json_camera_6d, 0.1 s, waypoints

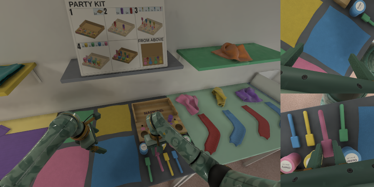R 87 309 599, 8 88 46, -96 20 -21, 25. L -198 229 549, 29 58 76, 53 56 -63, 110. Base. Head -12 42. Camera 708, 0 -74 -67
{"right": {"position": [0.087, 0.309, 0.599], "rotation": [0.279, 0.424, -0.862, -0.957, 0.199, -0.212], "gripper": 0.025}, "left": {"position": [-0.198, 0.229, 0.549], "rotation": [0.795, -0.589, 0.148, 0.534, 0.562, -0.632], "gripper": 0.110}, "base": [0.000, 0.000, 0.000], "head": [-0.211, 0.733]}

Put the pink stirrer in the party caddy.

{"right": {"position": [0.080, 0.291, 0.600], "rotation": [0.269, 0.549, -0.791, -0.962, 0.191, -0.194], "gripper": 0.014}, "left": {"position": [-0.198, 0.229, 0.549], "rotation": [0.792, -0.592, 0.150, 0.538, 0.560, -0.630], "gripper": 0.110}, "base": [0.000, 0.000, 0.000], "head": [-0.211, 0.729]}
